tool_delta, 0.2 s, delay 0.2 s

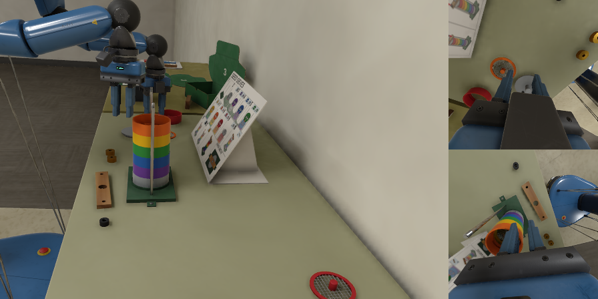R -224 288 880, 0 100 -8, -100 0 5, 22. L -209 399 1248, -1 100 -1, -84 -1 -54, 42. Base. Camera 513, 4 38 92, 100 -9 0

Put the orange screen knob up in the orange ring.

R590529522500514500500 L461446539501500500500 B500500500
